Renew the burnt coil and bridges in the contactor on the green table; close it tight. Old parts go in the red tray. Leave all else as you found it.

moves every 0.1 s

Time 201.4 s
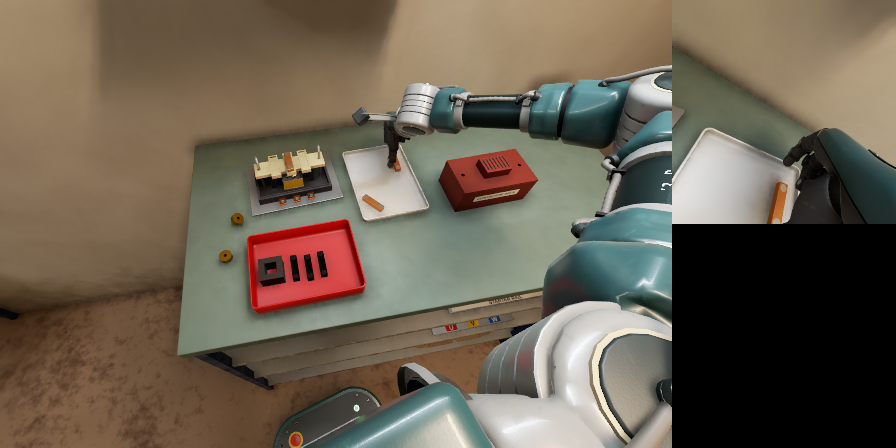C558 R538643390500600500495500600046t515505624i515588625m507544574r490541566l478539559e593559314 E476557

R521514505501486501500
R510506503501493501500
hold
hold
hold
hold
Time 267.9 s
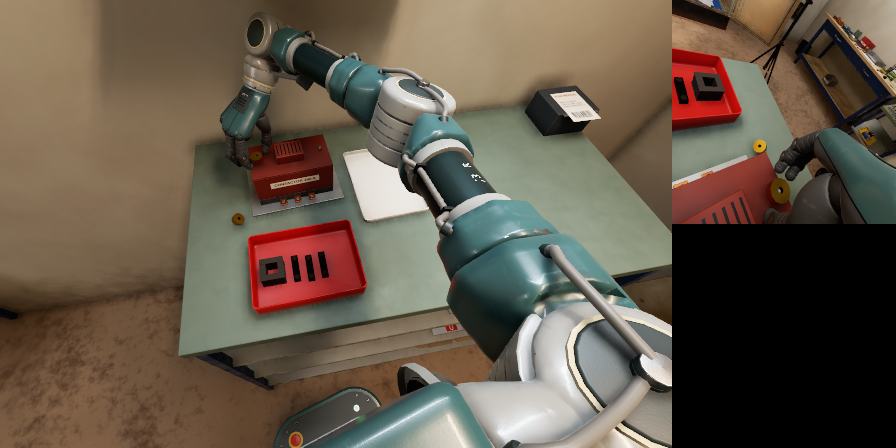C558 R461626370500600499435500424037t515521625i524573625m506573625r490540566l478539559e527573331 E476557

R501499499t500512500i500488500m500488500
R501499499501500500500t500503500i500498500m500499500
Rt501506498i499497499m500498499r500500498l501501499
R501499498500504500500t501509497i499496498m500497498r500500497l501501497
R500499498500521500500t501507498i499496499m500497499
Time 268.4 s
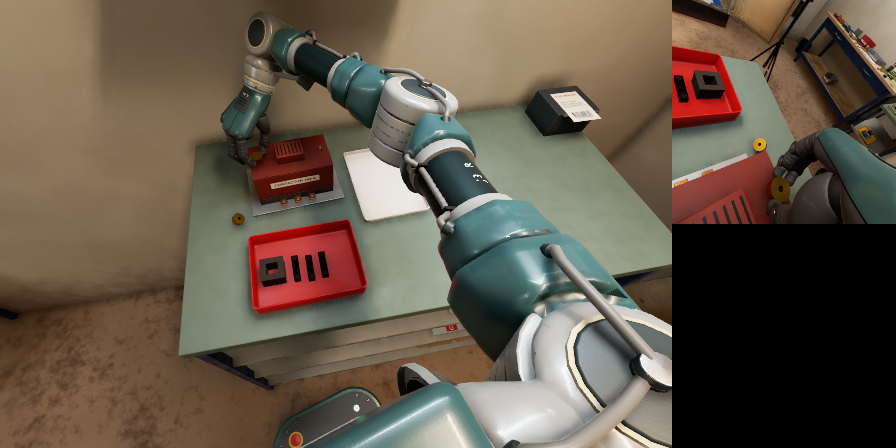C558 R461626370500600500435500424021t515530624i524566626m506566625r490540565l479539559e528574331 E476557

R500499499500540499500i500496499m500497499r500500497e549508501
R501499498500549500500t501507499i499496499r500500497l500500498
R501499498500549501500t502507498i499494498l500500498
R500499498500548501500t502508498m500497499r500500497l500501498e540496496
R499499499500545500500t503508498i499493499m500496499l500501498
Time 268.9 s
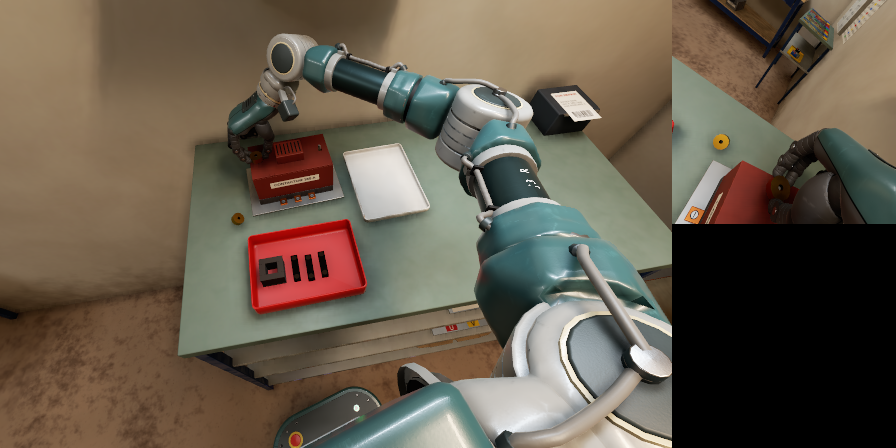C558 R461626370501600500400501497019t514531624i524566625m506564625r490540560l479540555e553575330 E476557

R499499499500542500500i499493499r500501497l500501498
R499499499500541500500t502507498i499494499m500497499l500501498e511498498
R499499499500542500500t502506498m500499499l500501498
R499499499500542500500t502508498m500498499r499501499
R499499499501544500500t502509498i499494498r499501499
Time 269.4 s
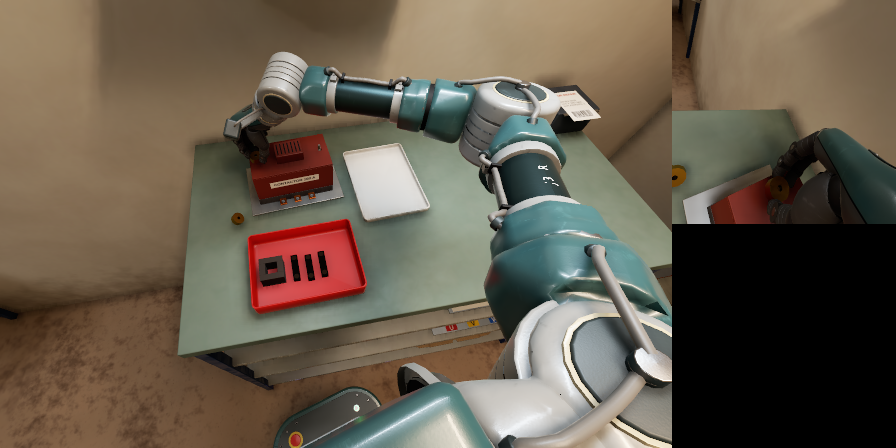C558 R461626370501600500425501567019t514530624i524565626m506563624r490541557l478542552e558573330 E476557

R499499499501550500500t502510497
R499499500500556500500t502511497i499494498m500497499r500501499
R499499500500559500500
R499499500500560499500t503512497m500498500r500501499e447506501
R499499501500561499500
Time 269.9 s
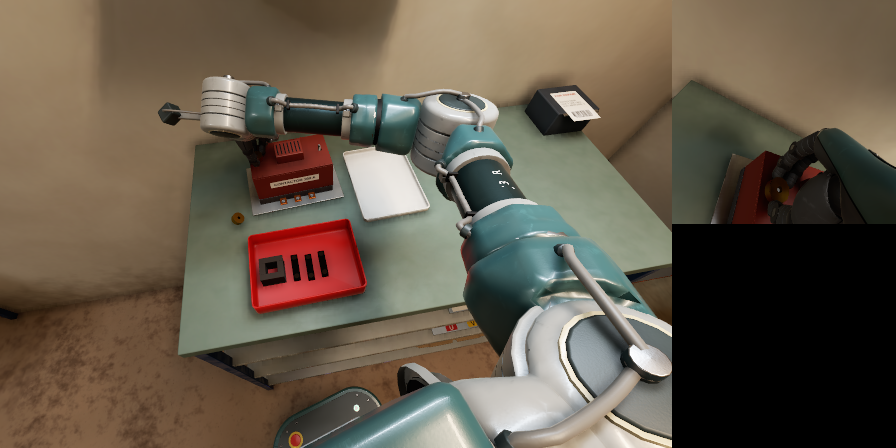C558 R461626371499600500515500599018t513529624i524563625m506562624r490542556l478542551e539578331 E476557

R500498500500552499500
R500499500500529499500t505513497
R500499500t506513497
hold
hold
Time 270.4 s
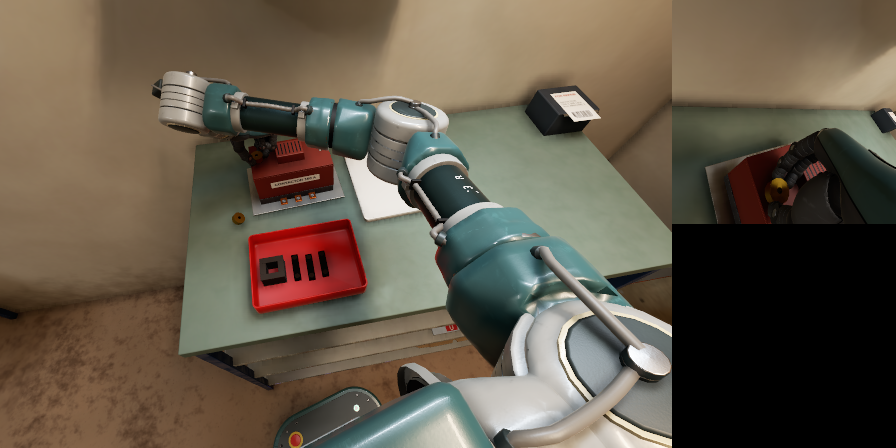C558 R461626371500600501559499581019t513529624i524563625m506562625r490543556l478542551e527580330 E476557

Rt503508499i500498500m500499500
R500499500500496500500t500501500i500499500m500500499
R500499501500476500500t500499500i500501500m500501500e523495504
R500500501500454499500t500499500i500502500m500502500
R501500499499443499500t500499500i500503500m500503501e552490504
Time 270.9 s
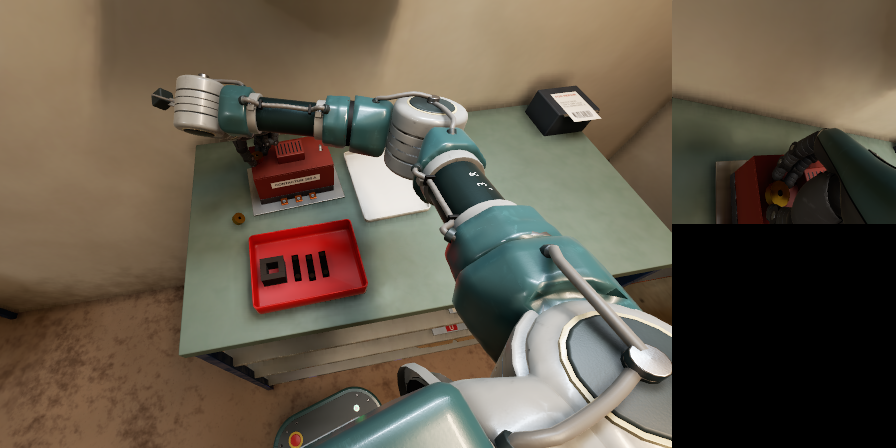C558 R461626371500600501529499596023t513525625i524564625m506563625r490543556l478542551e536579331 E476557

R501500498499440500500t499499499i500503500m500503500
R501499498500440500500t500495499i500508500m500508500r500499502l500499501
R500500497500442500500m500508500r500499504l501497503e539489497
R499499498500448501500t502496500r500497505l501498505
R499499499500454501500r500499506l500499503e516489499
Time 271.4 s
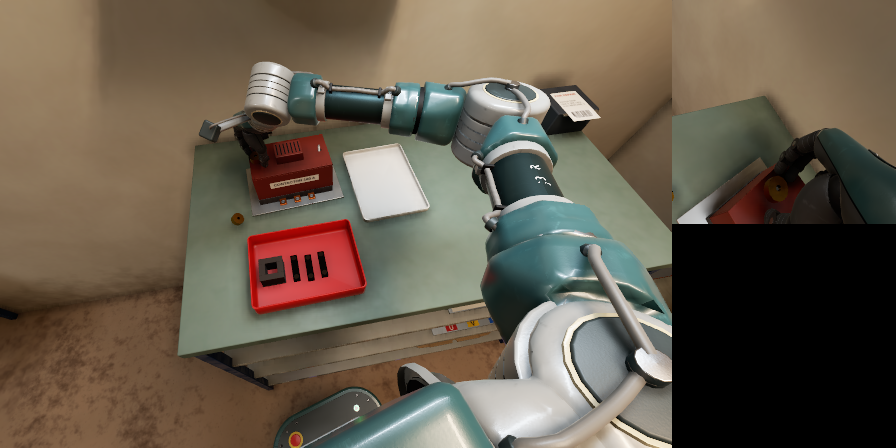C558 R461626370501600500433501574037t514520624i524572625m506572625r490541560l479539554e557573330 E476557

R499499499500458501500l500500502
R499498499500459501500r500500504l500500502
R499499500500460501500r500500502
R499499499500460501500r500500502
R499500498500457500500l501500502
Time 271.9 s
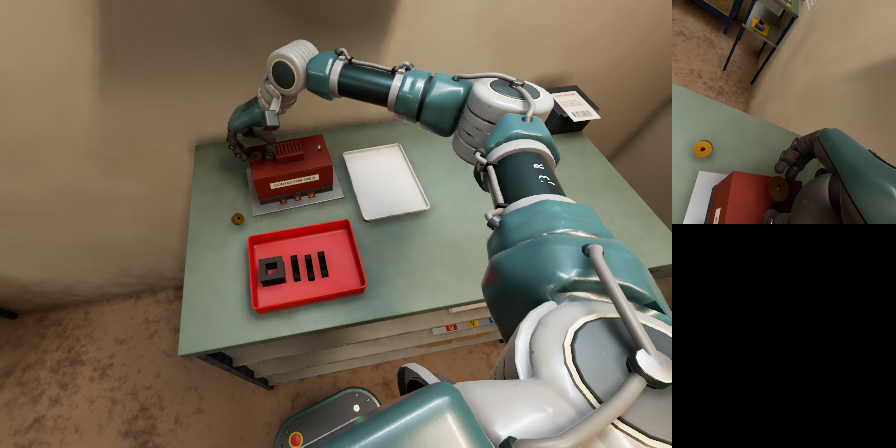C558 R461626370501600501400501509038t515520624i524573625m506573625r490540565l478539557e555573330 E476557

R499499498500454500500r500500501
R499500498500451500500
R499500498500448500500l500500501
R499499497500454500500
R499498497501474500500
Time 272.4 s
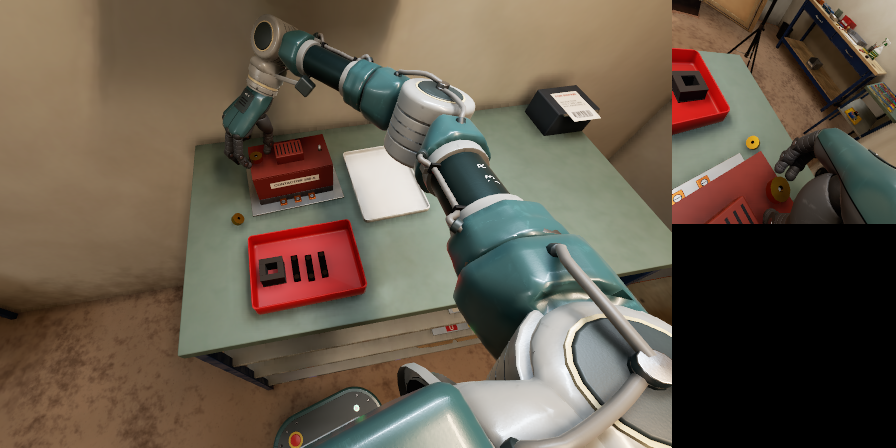C558 R461626370500600500429500430038t515520624i524573625m506573625r490540566l479539559e530574331 E476557

R501499498501491500500
hold
hold
R500499498t500505500i500497500m500496500
R500499498t500510500i500491500m500491500
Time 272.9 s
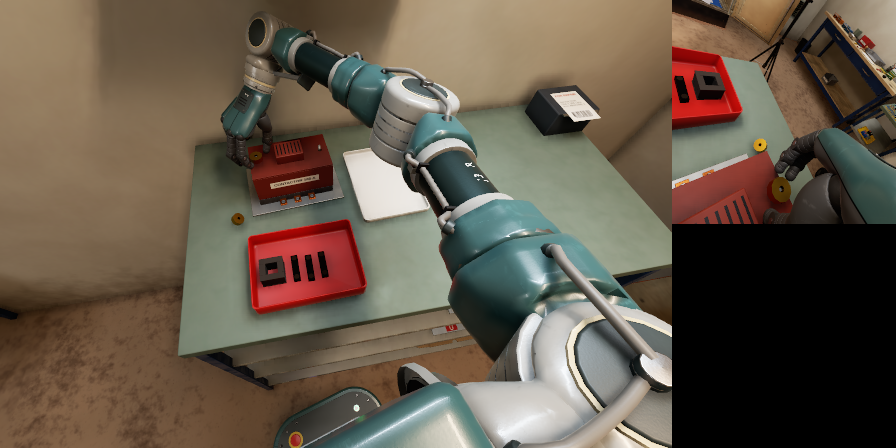C558 R461626370500600500435500424037t515521624i524572625m506572625r490540566l479539559e528573331 E476557

R501499499t500512500i500489500m500489500
R502499499t500501500i499500500m500499500
Rt501504499i500499500m500498499r500500499l500500499
R501499498500504499500t501508498i499497499m500496498r500500497l501500497
R500499498500522499500t501510497
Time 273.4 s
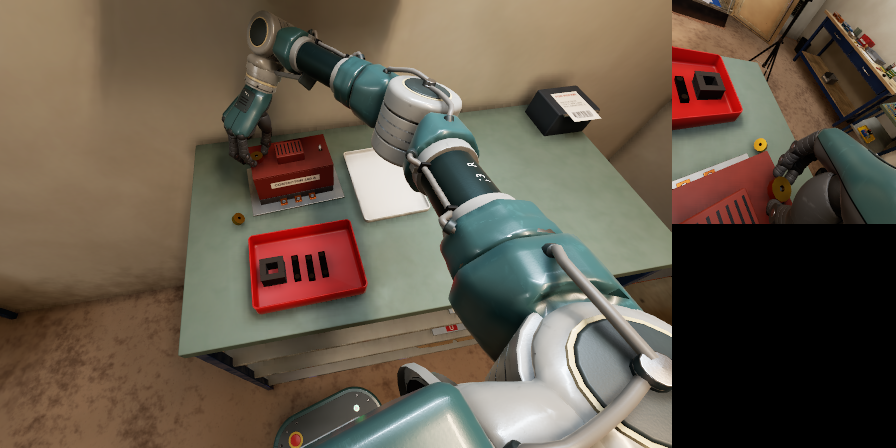C558 R462626370500600500434500425023t515529624i524567625m506567625r490540565l478539559e529573331 E476557

R500499499500542500500i499496499m500494498r500500497e551508501
R501499499500550501500t500507498i500497499m500495499r500500497l501501498
R501499499500550500500i500495499l501500498
R500499500500548500500t500507499m500492498r500500497l500500498
R500499500501545500500t501507498i499494498r500500497l500500498
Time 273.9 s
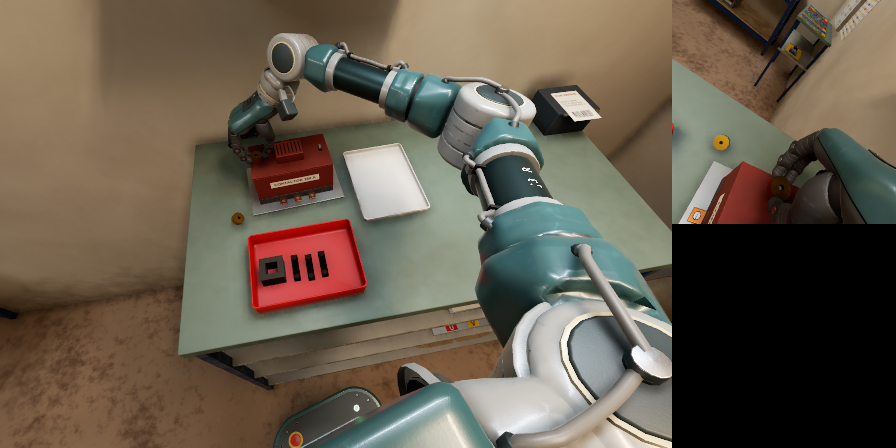C558 R462626370501600500400501490020t515532623i524566625m506567626r490540561l479540555e554575330 E476557

R500499500501542500500t501508498l500500498
R500499501501541500500m499493497r500501497l500501498
R500499501501541500500i499495499
R501499501501542500500l500501499
R501499501501546499500
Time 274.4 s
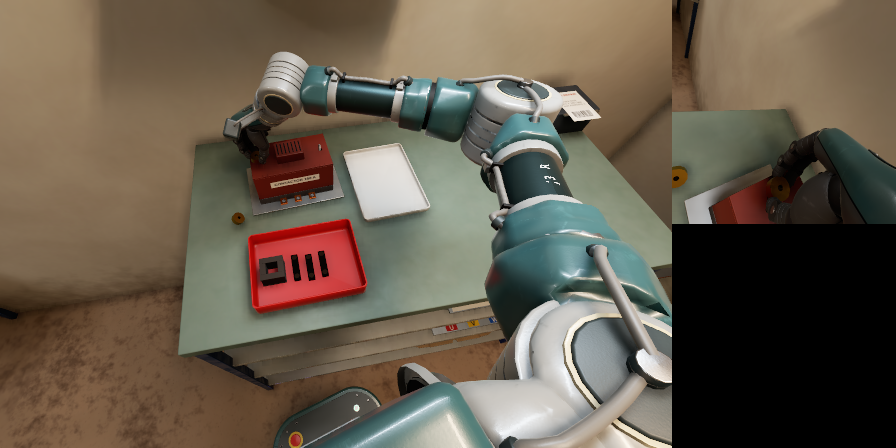C558 R462625370500600500426500568019t517531624i524565625m506565625r490541557l479540552e558573330 E476557

R501499502500551499500t499509498r499501499l500501499
R501499502501556499500
R501499502501559499500
R500500501501561498500t499511497m500498500r500502499e446508500
R501500501500561498500
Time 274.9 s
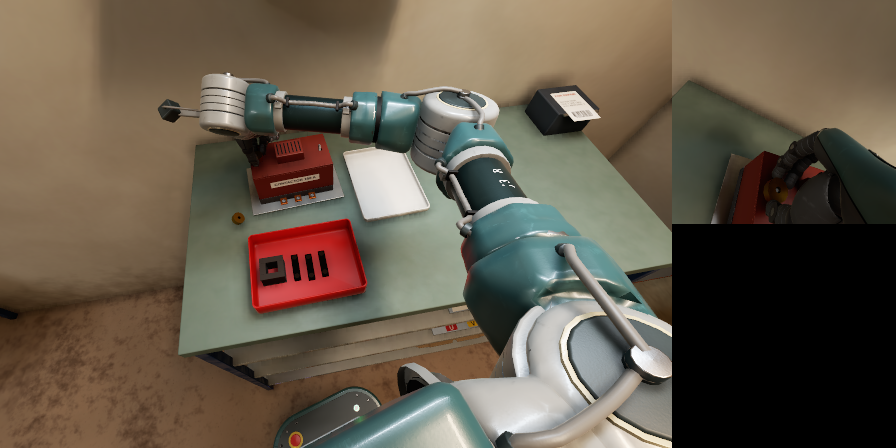C558 R461625371499600499518501598019t515529625i524564625m506562624r490542556l478541551e539578331 E476557

R501499501501550498500
R501499500501527498500t503512497i499498500
Rt505512497
Rt507512497
Rm500498499
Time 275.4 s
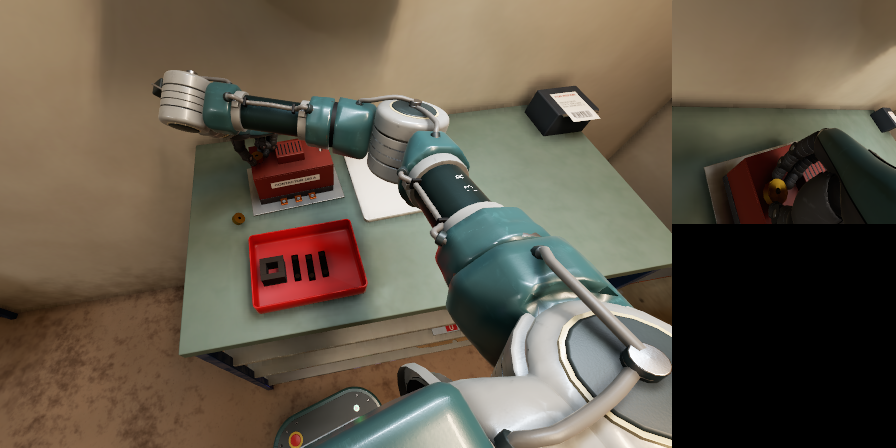C558 R462625371500600500559500581019t512529624i523563625m506562624r490543556l478541551e527580330 E476557

Rt503507498i500499499m500499499
Rt499501500i500499500m500501500
R501500501500489500500t499499500i500501500
R500500501500466500500t500499500i500502500m500503501e532494505
R501500500500448499500t500499500i500503500m500503501
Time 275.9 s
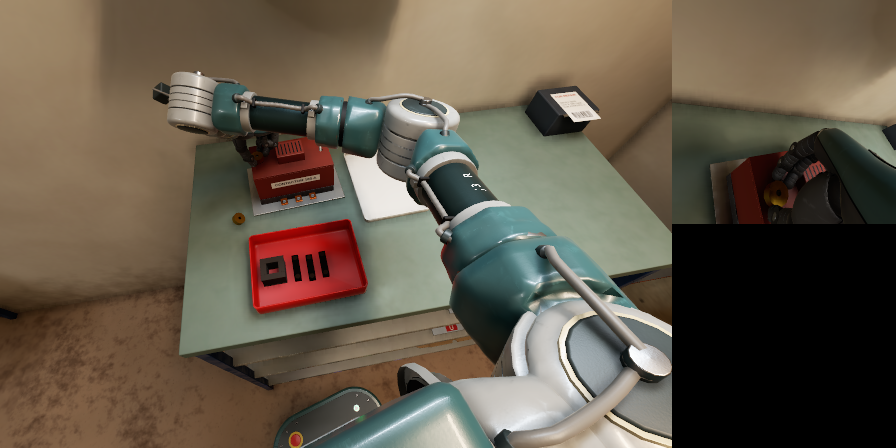C558 R462626371500600500549500587022t511526625i523564625m506562624r490543556l478541551e533579331 E476557

R502499498500441499500t500499499i500504500m500504500e553489503
R501499498500440500500t501495499i500508500m500509500r500499502l500499502
R499499498500441500500r500498506l501498505
R499500498500444500500t503496500r500499504l500499504e533489497
R499499498500450501500r500497504
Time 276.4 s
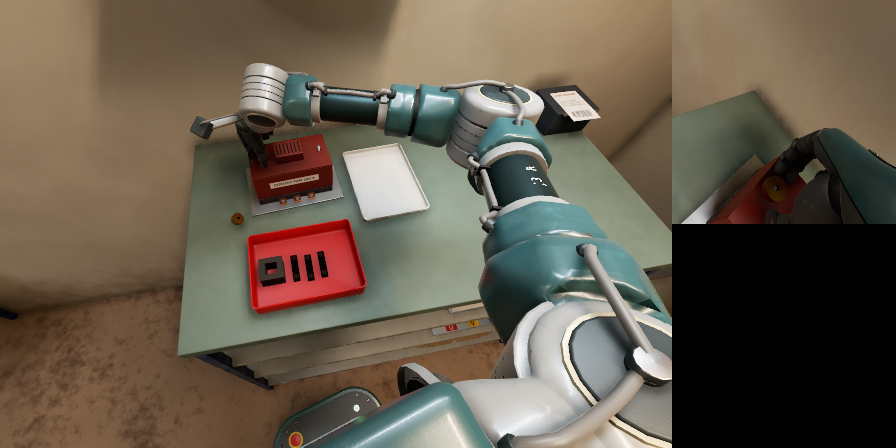C558 R462626370502600500441501581038t513520624i524572625m506572625r490541560l478540555e555574330 E476557

R499498499500456501500m500501500r500498504l500500502
R500499499501458501500t501501500
R500499499501459501500
R499500499500460501500r500500502l500500502
R499500499500459500500e479505503
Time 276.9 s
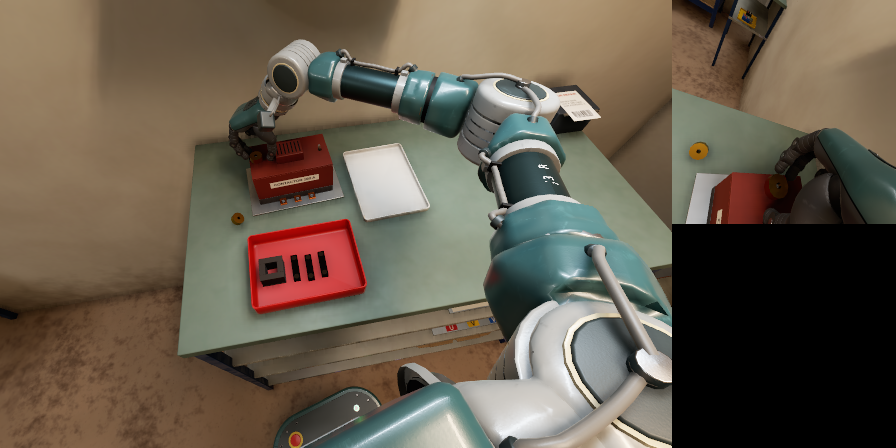C558 R462626371501600500402501517038t515520624i524573625m506573625r490539564l478540557e557573330 E476557

R499499498500456500500r500501501
R499499498500453500500m500500501r500501501l501500501
R499501498500449500500t499498501
R500500498500448501500
R500499497500462501500l500499501
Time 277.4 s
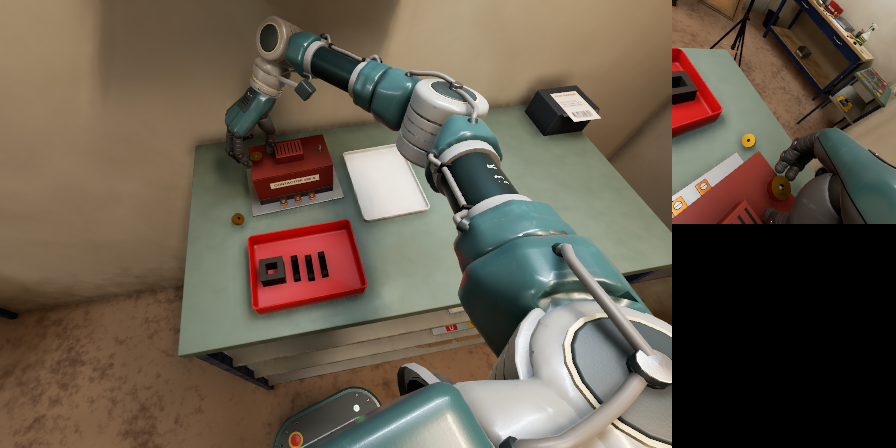C558 R462626371501600500418501443037t515521624i524573625m506573626r490540566l479540559e534574331 E476557

R500498497500482500500
Rt500501500
hold
hold
hold
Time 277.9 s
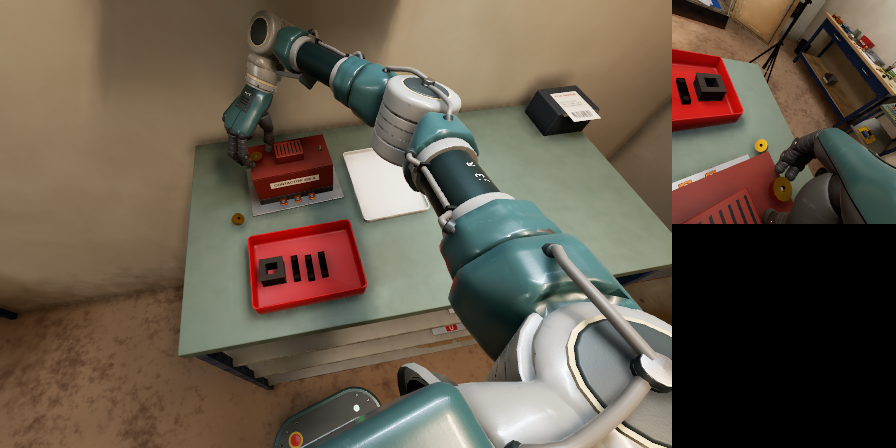C558 R462626370500600499434500425038t515520625i524573625m506573626r490540566l478539560e528573331 E476557

R497500498501500500500t500506500i500497501m500495500
R497500497t500511500i500492501m500490500
R497501497501500500500t500512499i500489500m500488499
R498501497t500506499i500493499m500494499
Rt500501499i500498499m500499499
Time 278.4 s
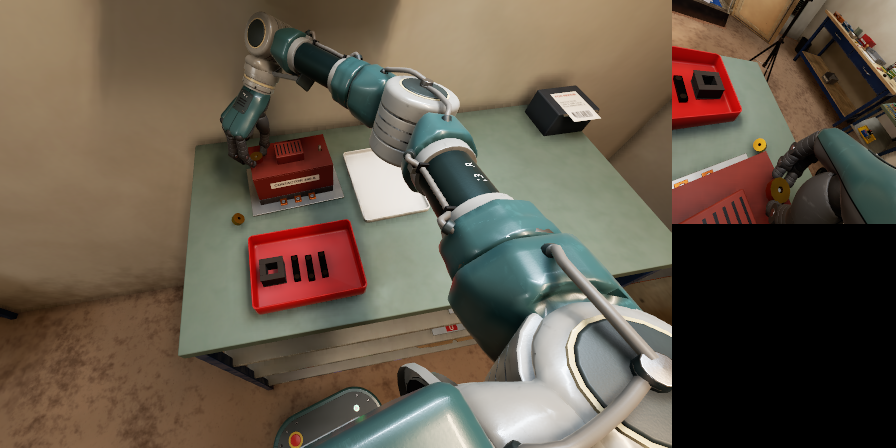C558 R461626370500600501434501425021t515529625i524565626m506564626r490540566l478539560e528573331 E476557

R499500498500504500500t501507498i500498499m500499499r500500499l500500499
R499500499500522500500t501512497i499497499m500497499r500500497l501500497
R500499499500542500500t501513496i499496499m500495498
R501499498500550500500t501513497r500500497l501501497e557506498
R500499498500550501500t502511497i499495499r500500497l501501497
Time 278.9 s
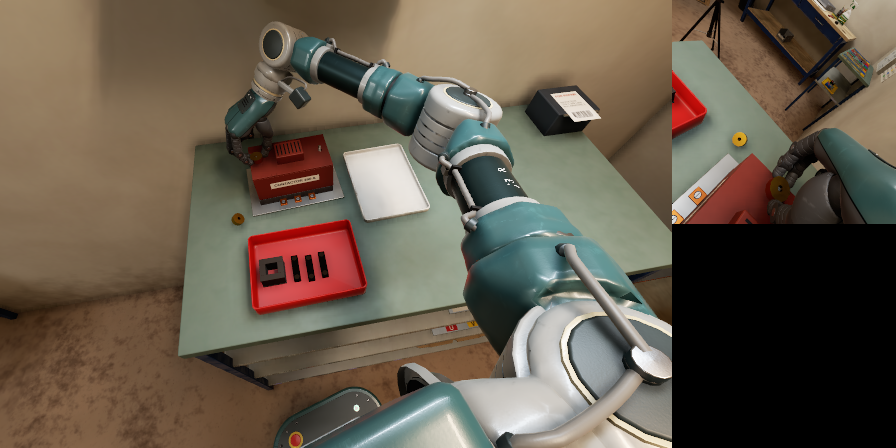C558 R461626370501600501406501465019t514530624i524565625m506563625r490540563l479539557e545576331 E476557

R499499498500547501500
R499499498500543501500r500500497l500500498
R499500498500541500500r500500497l500500498
R499500498500540500500
R499500498500540500500r500501497l500501498
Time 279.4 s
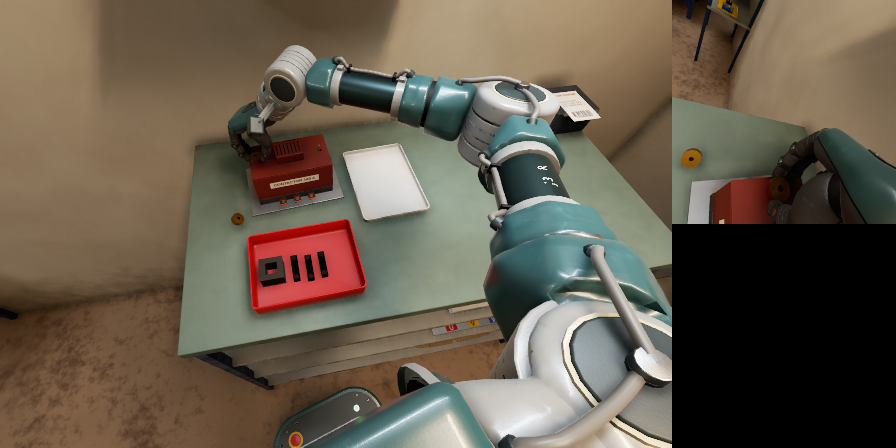C558 R461626370500600500409500542019t514530624i523564625m506563625r490540559l479540553e558573329 E476557

R498500499500541500500
R498500499500545499500
R498500499500550499500
R498500500501555499500r499501499l500501499
R499500500501559499500
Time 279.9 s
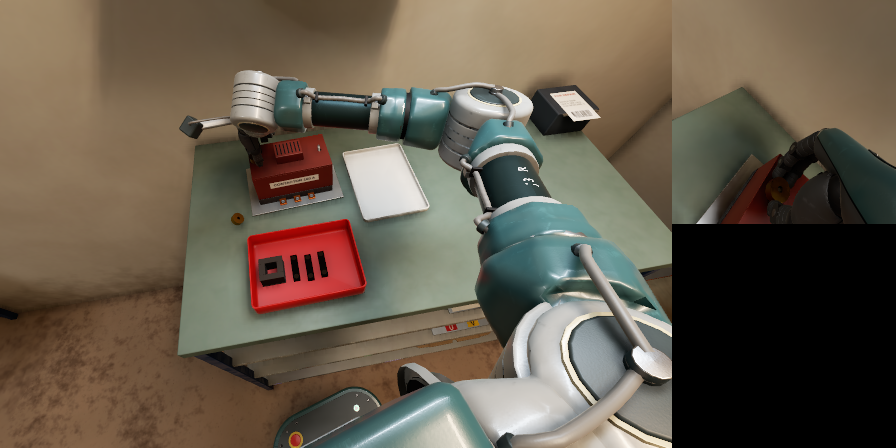C558 R461626370500600500462500593019t514529624i523564625m506563624r490541557l479541552e549576331 E476557

R499500500501560499500
R499500500500561499500t504512498i500496499r500502499e443507497
R499500500500552499500
R499500500500529498500
hold
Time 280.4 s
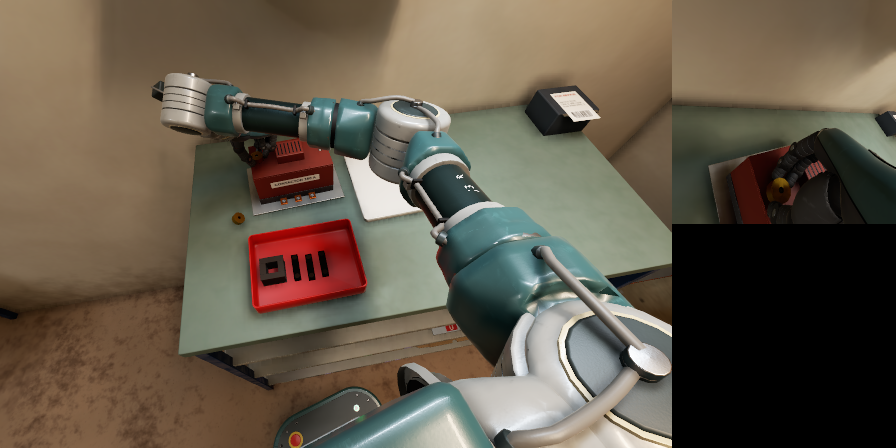C558 R461626371499600501558500582019t513529625i524563625m506563625r490543556l478542551e527580330 E476557

R500500500500502499500
hold
Rt506512496
Rt504507498i500498499m500497499
Rt500501500i500499500m500499500
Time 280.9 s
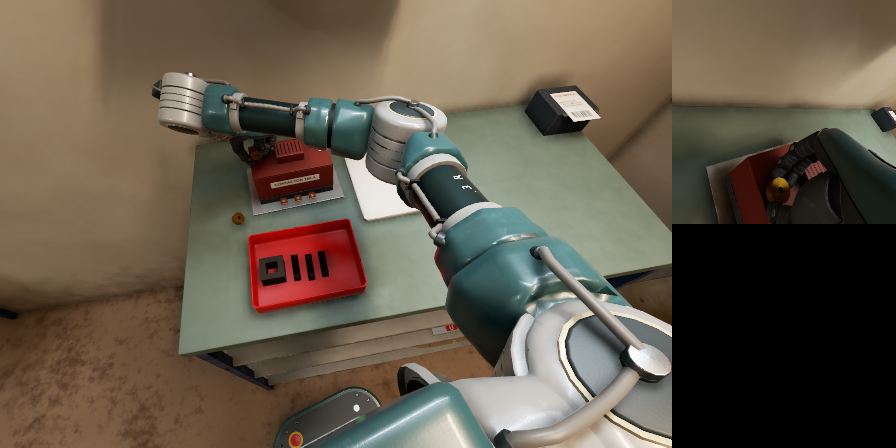C558 R461626371500600501559500581020t514528624i524563625m506563624r490543556l478542551e526580330 E476557

R499500500500491499500t499499500i500501500m500501500
R499500500500468499500t500499500i500502500m500502500
R500500499500449500500t501499500i500503500m500503500e547492506
R502499498500442500500t501498500i500503500m500503500
R502499498500441500500t501493500i500507500m500507500r500498502l500499502
